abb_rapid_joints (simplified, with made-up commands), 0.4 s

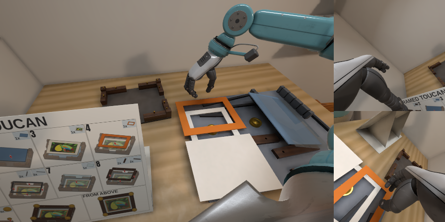R joints 123 73 -106 110 111 -72 -38, 454 -322 133, -7 -21 -97, 31 92 -22, 33, tips 15 23 124, 24 71 125, 6 71 126. L joints 22 139 51 116 117 -72 59, 387 190 483, 31 0 -95, -95 0 -31, 96, tips 15 12 123, 21 -106 124, 4 -106 125. Torso joints 209. Base. Head -28 49. Camera 180 -36 459, 58 -31 -75, -47 -88 0
T_ROB_R: MoveAbsJ [122.5,73.4,-105.7,109.9,110.6,-71.7,-37.9], v10, fine, tool0;
T_ROB_R: g_MoveTo 33.0;
T_ROB_R: Set_thumb [15.4,23.0,123.9];
T_ROB_R: Set_index [23.7,70.7,125.1];
T_ROB_R: Set_middle [6.1,71.2,125.6];
T_ROB_L: MoveAbsJ [21.9,138.7,51.3,115.9,117.4,-72.2,58.7], v10, fine, tool0;
T_ROB_L: g_MoveTo 96.0;
T_ROB_L: Set_thumb [15.2,12.0,123.1];
T_ROB_L: Set_index [21.2,-105.6,124.2];
T_ROB_L: Set_middle [4.1,-106.2,125.3];
Set_torso [208.7];
Set_base [0.0,0.0,0.0];
Set_head [-27.9,49.0];

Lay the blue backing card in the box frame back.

T_ROB_R: MoveAbsJ [124.6,86.8,-103.9,116.9,105.2,-84.5,-41.1], v300, fine, tool0;
T_ROB_R: g_MoveTo 32.9;
T_ROB_R: Set_thumb [15.5,22.7,123.9];
T_ROB_R: Set_index [23.7,70.6,125.0];
T_ROB_R: Set_middle [6.0,71.1,125.6];
T_ROB_L: MoveAbsJ [21.9,138.8,51.3,115.8,117.3,-72.2,58.7], v10, fine, tool0;
